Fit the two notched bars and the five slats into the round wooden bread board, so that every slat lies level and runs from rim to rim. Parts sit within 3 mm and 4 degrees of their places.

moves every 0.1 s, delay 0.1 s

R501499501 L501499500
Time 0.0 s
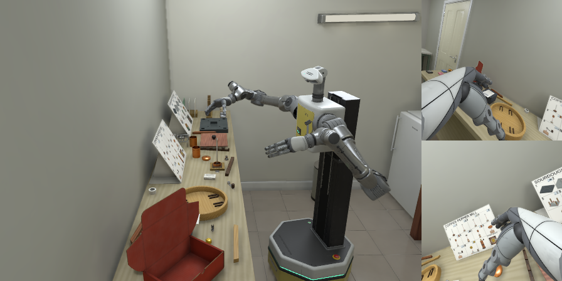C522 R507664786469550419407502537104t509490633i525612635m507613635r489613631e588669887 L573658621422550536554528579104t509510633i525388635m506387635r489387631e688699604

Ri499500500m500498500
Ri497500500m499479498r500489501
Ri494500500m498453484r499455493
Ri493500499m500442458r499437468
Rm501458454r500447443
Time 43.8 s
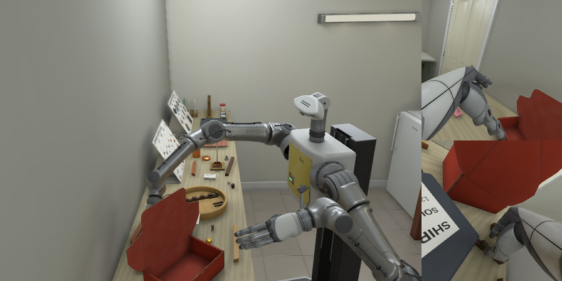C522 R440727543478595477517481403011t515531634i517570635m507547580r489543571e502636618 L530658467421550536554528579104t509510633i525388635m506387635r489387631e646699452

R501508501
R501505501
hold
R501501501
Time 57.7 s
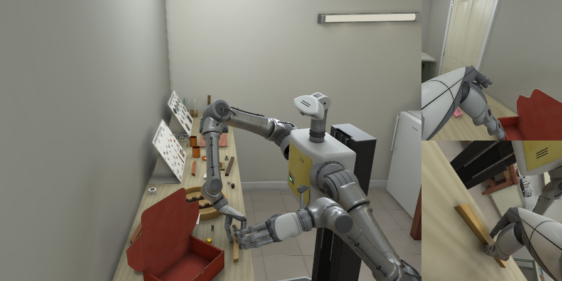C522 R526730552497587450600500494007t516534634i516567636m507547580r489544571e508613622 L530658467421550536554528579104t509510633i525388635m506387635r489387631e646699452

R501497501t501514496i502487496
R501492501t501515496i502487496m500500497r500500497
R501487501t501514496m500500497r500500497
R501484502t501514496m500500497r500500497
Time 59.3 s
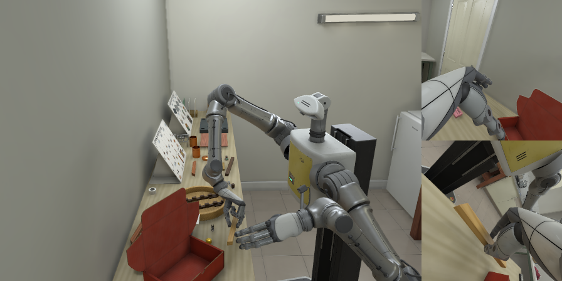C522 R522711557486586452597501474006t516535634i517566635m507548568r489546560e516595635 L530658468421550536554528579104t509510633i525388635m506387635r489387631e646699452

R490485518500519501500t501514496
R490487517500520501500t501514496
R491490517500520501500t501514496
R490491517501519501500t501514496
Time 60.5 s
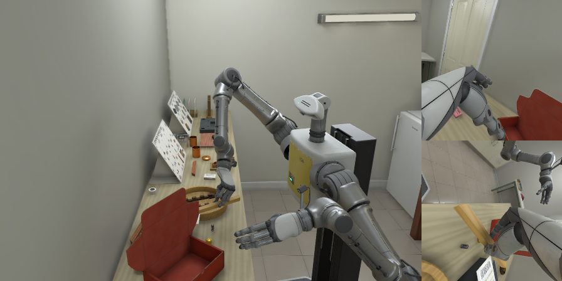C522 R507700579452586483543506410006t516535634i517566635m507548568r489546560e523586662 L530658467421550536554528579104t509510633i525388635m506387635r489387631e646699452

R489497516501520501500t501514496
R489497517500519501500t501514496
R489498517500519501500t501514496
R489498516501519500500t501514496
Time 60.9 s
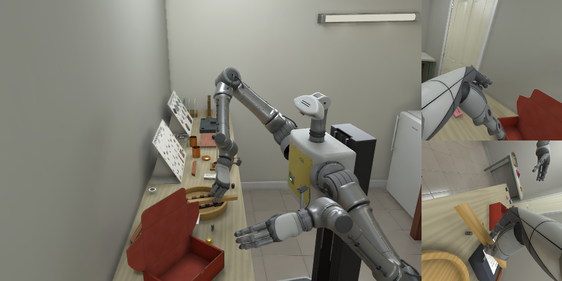C522 R502699587449586498515506401006t516535634i517566635m507548568r489546560e522588669 L530658467421550536554528579104t509510633i525388635m506387635r489387631e646699452

R489499516501520500500t501514496
R488499516501520501500t501514496
R488500517501519501500t501514496
R488501517501519500500t501514496
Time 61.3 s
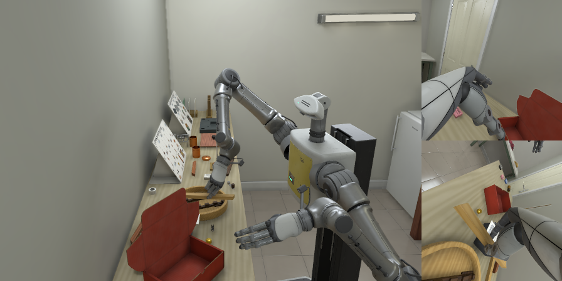C522 R497699594450586514486508401006t516535634i517566635m507548568r489546560e521590671 L530658467421550536554528579104t509510633i525388635m506387635r489387631e646699452

R488501517501520500500t501514496
R487501516502520500500t500514496
R488502516502519500500t500514496
R488503517501519500500t500514496
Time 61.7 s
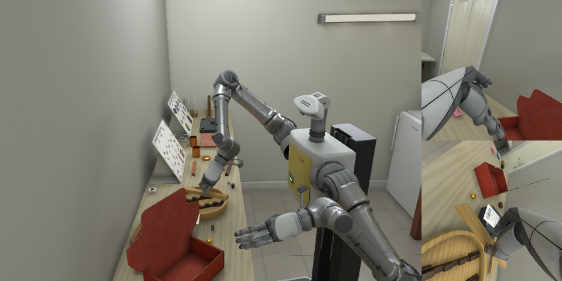C522 R491700601457586529458510410006t516535634i517566635m507548568r489546560e520591670 L530658468421550536554528579104t509510633i525388635m506387635r489387631e646699452

R487503518501520501500t500514496
R487504518501520500500t500514496
R487505517501519500500t500514496
R487506517501519500500t500514496
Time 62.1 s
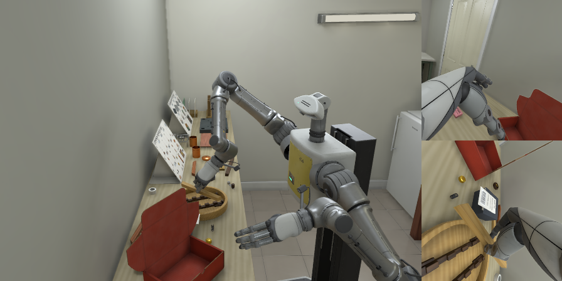C522 R487702608466585540437511423006t516535634i517566635m507548568r489546560e519592668 L530658467421550536554528579104t509510633i525388635m506387635r489387631e646699452

R486507517501520500500t500514496
R486509518501519500500t500514496
R487512518501519500500t500514496
R488515517501517500500t500514496e490512489
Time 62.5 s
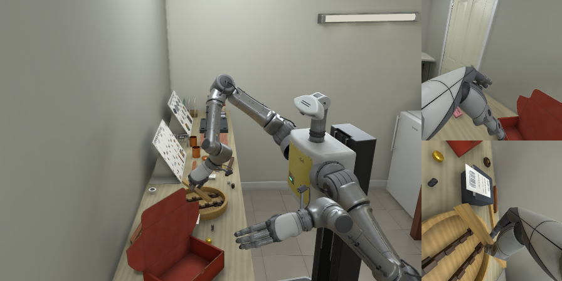C522 R481706617481585550416512447006t516535634i517566635m507548568r489546560e514597666 L530658467421550536554528579104t509510633i525388635m506387635r489387631e646699452

R490519514501515500500t500514496e489514488
R493521511501511500500t500514495e488516490
R496522506500506500500t500514495e489516491
R499516503t500514496
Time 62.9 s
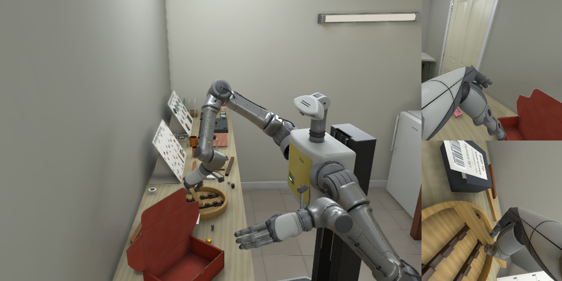C522 R477714622492584553407513465006t516535634i517566635m507548568r489546560e510603662 L530658467421550536554528579104t509510633i525388635m506387635r489387631e646699452

R501507501t500513496
R502501501500500500500t500513496
Rt500514496
Rt500514496
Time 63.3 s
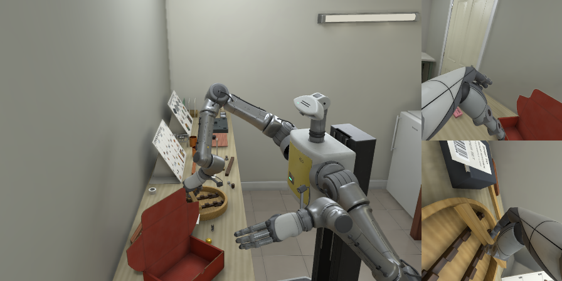C522 R477718622493584553407513466006t516535634i517566635m507548568r489546560e509605661 L530658467421550536554528579104t509510633i525388635m506387635r489387631e646699452

R500501501t500514496
R500505502499500500500t500514496
R501507501t500514496
R502505500t500514496
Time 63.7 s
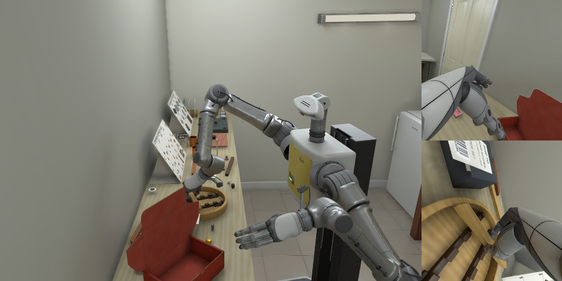C522 R477719622493585553407513466006t516535634i517566635m507548568r489546560e508606661 L530658467421550536554528579104t509510633i525388635m506387635r489387631e646699452

R501502499499500500500t500514496
R501502500498500499500t500514496
R500503502t500514496
R500503502t500514496
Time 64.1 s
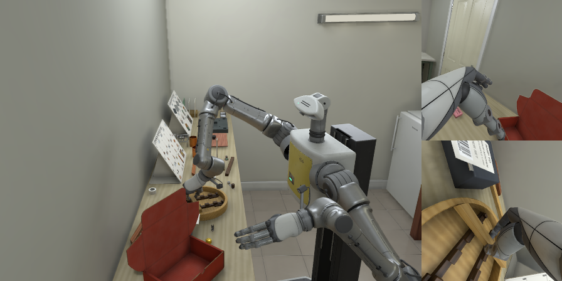C522 R477721622494586551407514466006t516535634i517566635m507548568r489546560e508607661 L530658467421550536554528579104t509510633i525388635m506387635r489387631e646699452

R499503502499500500500t500514496
R499503501t500514496
R499503501t500514496
R498502500t500514495
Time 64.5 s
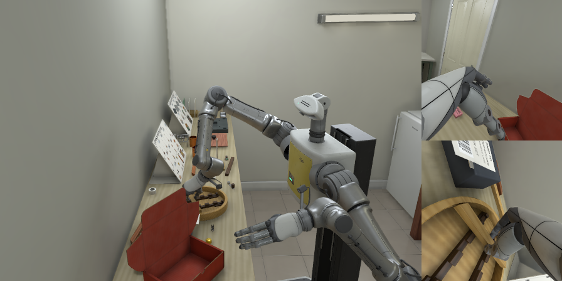C522 R476722622494586551407514466006t516535634i517566635m507548568r489546560e507608661 L530658467421550536554528579104t509510633i525388635m506387635r489387631e646699452

R498501500499500503500t500514495
R501501501497500507500t500514496
R504502502496500509500t500514496
R505504502497500508500t500514496
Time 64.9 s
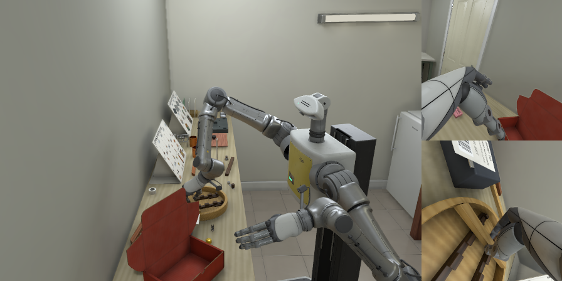C522 R476724622489587548406507466006t516535634i517566635m507548568r489546560e506609661 L530658467421550536554528579104t509510633i525388635m506387635r489387631e646699452

R503503502498500506500t500514496
Rt500514496
Rt500514496
Rt500514496
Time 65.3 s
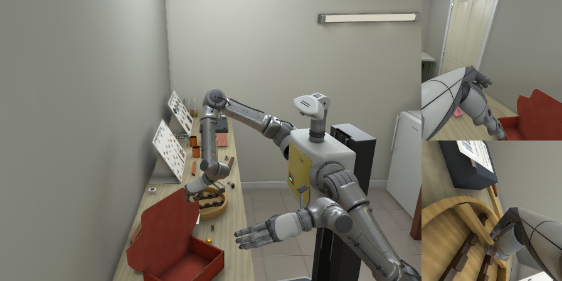C522 R476725622483587546406500466006t516535634i517566635m507548568r489546560e506611660 L530658467421550536554528579104t509510633i525388635m506387635r489387631e646699452

Rt500514496
Rt500507498i501493498
R502499502t500500499i500499500
R503499502t500499500i500501500
hold
Rt500499500i500500499
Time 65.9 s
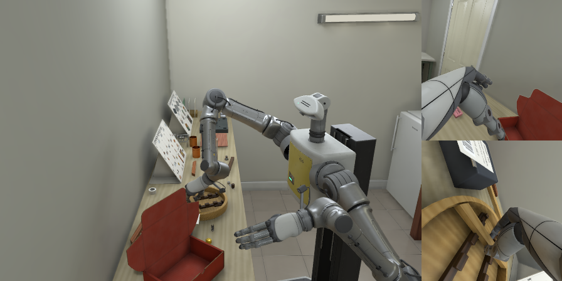C522 R477725622483587546406500466008t516534634i516568636m507548568r489546560e506611660 L530658467421550536554528579104t509510633i525388635m506387635r489387631e646699452

Rt500499500i500500499
Rt499495500i500504500m500500501
Rt499494500i500507500m500500502r500498505
Rm500499508r500497507
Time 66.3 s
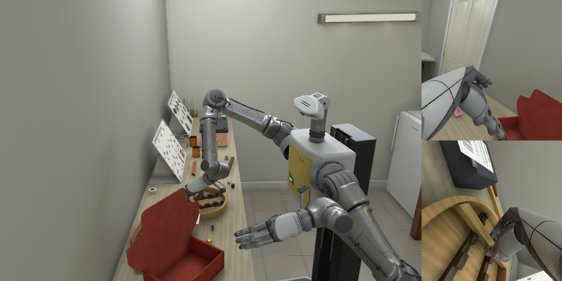C522 R477725622483587546406500466013t515531634i516571635m507548568r489546560e506611660 L530658467421550536554528579104t509510633i525388635m506387635r489387631e646699452

Ri500503500m499500506r500498508
R500498501t500499500m499500507r500499506
R500490501t500498500m499499505r500500504
R500479500499501500500
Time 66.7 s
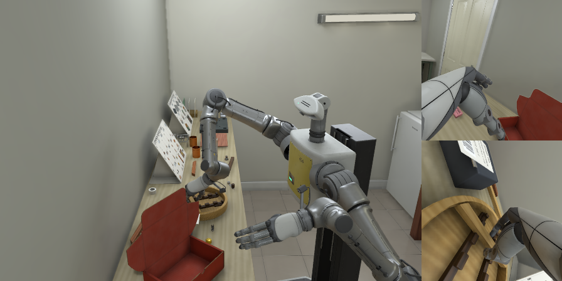C522 R477724622483587546406500466018t515527634i516576635m507548576r489543569e506609661 L530658467421550536554528579104t509510633i525388635m506387635r489387631e646699452

R492474494495503499500m500500502r500500501
R481475486490505497500m500500502
R472481480486506495500
R469487478484507495500e500503511
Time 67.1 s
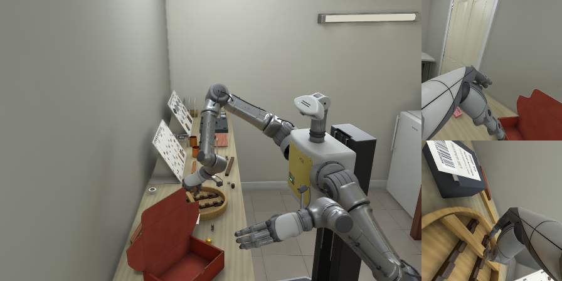C522 R471714617487591539404499470019t514526634i517576635m506547579r489543571e510605667 L530658467421550536554528579104t509510633i525388635m506387635r489387631e646699452

R468492477483508495500
R469494476483508496500
R469496477483508497500
R469497477482508498500
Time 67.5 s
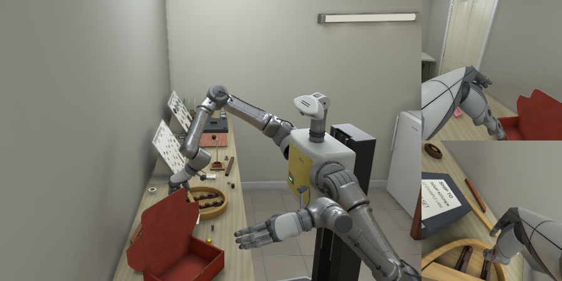C522 R458712606497598517402500482019t514526634i517576635m506546580r489543571e508610669 L530658467421550536554528579104t509510633i525388635m506387635r489387631e646699452

R469499477482508498500
R470501477482508498500
R470503477482508499500
R470503477482508500500
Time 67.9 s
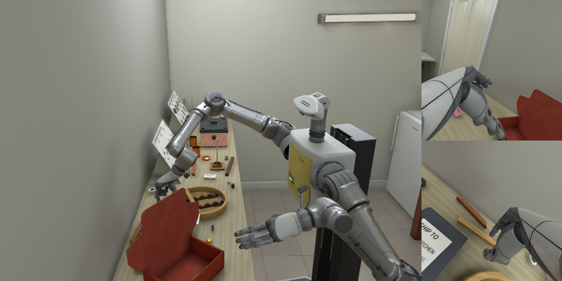C522 R445711595501600492400501494019t514526634i517576635m506546580r489543571e503619669 L530658467421550536554528579104t509510633i525388635m506387635r489387631e646699452

R471505477482508501500
R471507477482508501500e490525488
R472509477482508501500
R473511478483507502500
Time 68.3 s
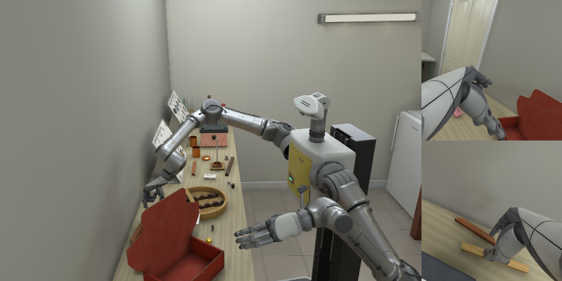C522 R431713584499595468400500505019t514526634i517576635m506546580r489543571e500629665 L530658467421550536554528579104t509510633i525388635m506387635r489387631e646699452

R476514481485507502500
R480516483487506502500
R486517487490504502500
R492518493493503501500
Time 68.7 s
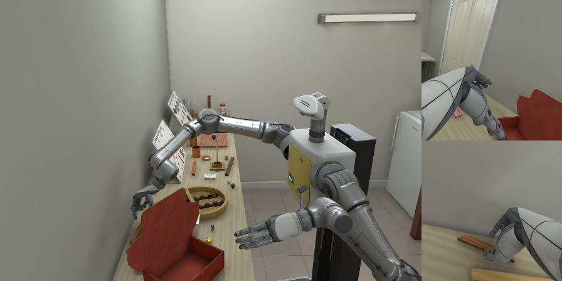C522 R421719575493586450401500514019t514526634i517576635m506546580r489543571e497640660 L530658467421550536554528579104t509510633i525388635m506387635r489387631e646699452

R497513497
R500505500499501501500
hold
hold
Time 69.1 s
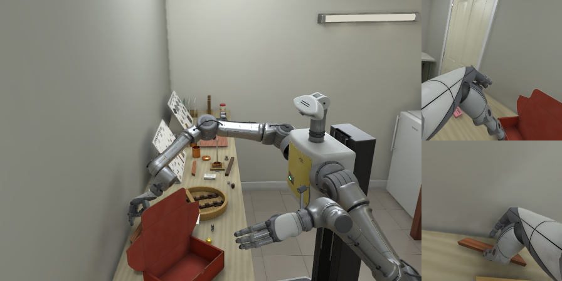C522 R419723573491584446401500516019t514526634i517576635m506546580r489543571e496643659 L530658468421550536554528579104t509510633i525388635m506387635r489387631e646699452

hold
hold
R502505501
R503511501
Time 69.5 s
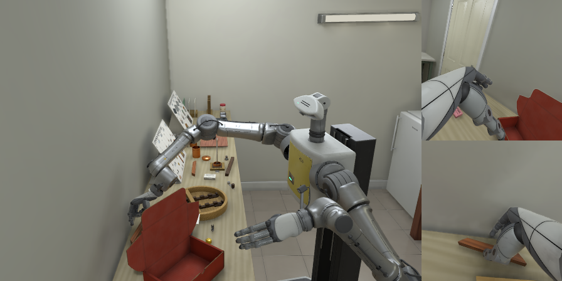C522 R419724573491584446401500516019t514526634i517576635m506546580r489543571e496643658 L530658467421550536554528579104t509510633i525388635m506387635r489387631e646699452

R503514502
R502513502
R501510502
R501507501
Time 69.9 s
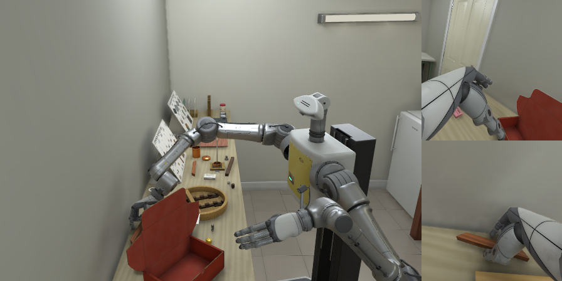C522 R420729573491584446401500516019t514526634i517576635m506546580r489543571e496646658 L530658467421550536554528579104t509510633i525388635m506387635r489387631e646699452

R501503501
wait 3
Rt501503500i500497500
Rt501506500i500493500
Rt501509500i500490500
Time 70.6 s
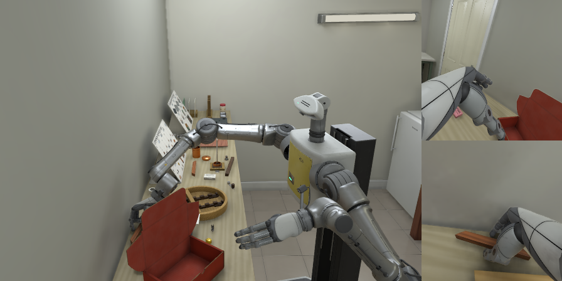C522 R420730573491584446401500516017t515527634i517575636m506546580r489543571e496647657 L530658467421550536554528579104t509510633i525388635m506387635r489387631e646699452

Rt500501500i500498500
Rt500505499i500494498m500501499r500500499
Rt500500501i500497500m500501500r500500501
Rt500503500i500496500
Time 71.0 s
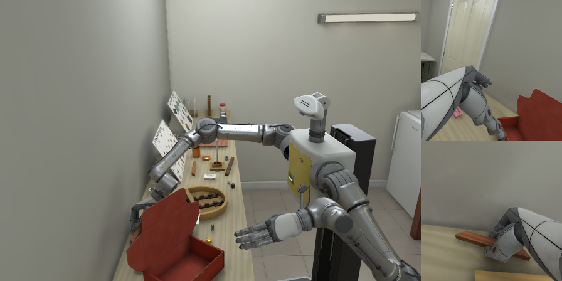C522 R420730573491584446401500516008t516533634i517567635m507547579r489543571e496647657 L530658467421550536554528579104t509510633i525388635m506387635r489387631e646699452

Rt500501500i500499500
Rt500507498i501494498m500500498r500500498
Rt501512496i502489496m500500496r500500497
R501497501t501512496r500500497
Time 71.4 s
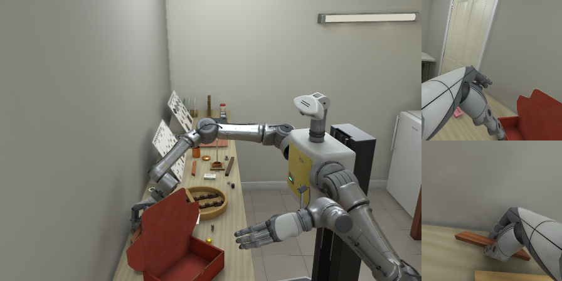C522 R420730573491584446401500516007t516533634i517566635m507548579r489543571e496647657 L530658467421550536554528579104t509510633i525388635m506387635r489387631e646699452

R501492501t501514496i502487496m500500497r500500497
R502486501t501514496m500500497r500500497
R502483502t501513496m500500497r500500497
R501485502t501513497m500500497r500500497
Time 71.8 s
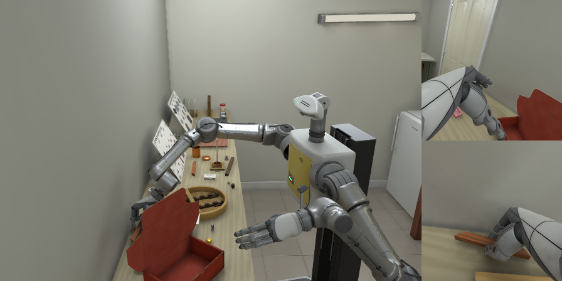C522 R420728573491584447401500516006t516534634i517565635m507548575r489544567e496645658 L530658467421550536554528579104t509510633i525388635m506387635r489387631e646699452

R501492501t501513497m500500497r500501497
Rt501513496m500500497r500501497
Rt501514496m500500497r500501497
Rt501513496m500500497
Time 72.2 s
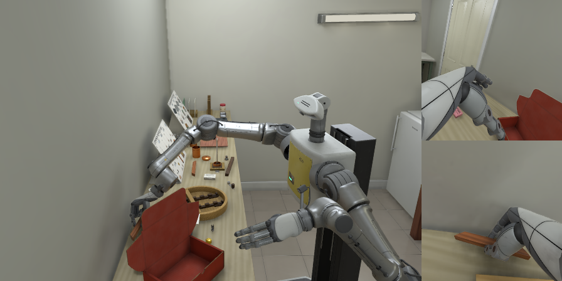C522 R420724573491584446401500516006t516534634i517565635m507548571r489544563e496643659 L530658467421550536554528579104t509510633i525388635m506387635r489387631e646699452

R502493502t501513496m500501497r500501498
R503482503500499500500t501513496
R507471507500498500500t501513496r500502499
R513463514499496499500t501513496
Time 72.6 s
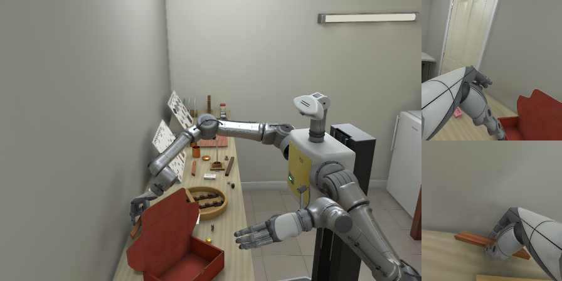C522 R420720574492584446401500515006t516534634i517565635m507549568r489546561e497639662 L530658467421550536554528579104t509510633i525388635m506387635r489387631e646699452

R521462522499494498500t501513496e509477533
R527465530500492497500t501513496
R532472535500490496500t501513496
R535479538500488496500t501513496
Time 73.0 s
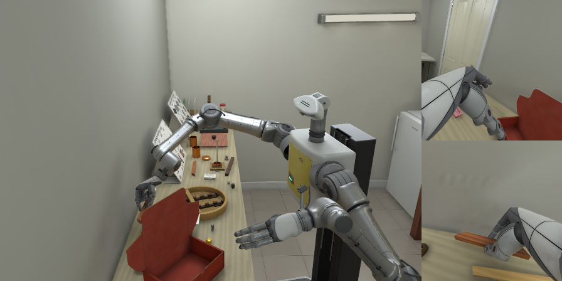C522 R430705583499584446400502506006t516534634i517565635m507549567r489547560e503630679 L530658467421550536554528579104t509510633i525388635m506387635r489387631e646699452

R537487540500488495500t501513496
R538493541500488495500t501513496
R539499540500487495500t501513496
R539504540500487496500t501513496
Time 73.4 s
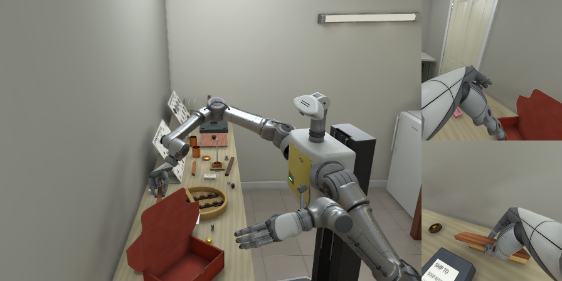C522 R445700599512584447401508490006t516534634i517565635m507549567r489547560e513632701 L530658468421550536554528579104t509510633i525388635m506387635r489387631e646699452

R537511539500488496500t501513496
R534518537500489496500t501513496
R529525530500490496500t501513496e517519525
R521530522500493497500t501513496
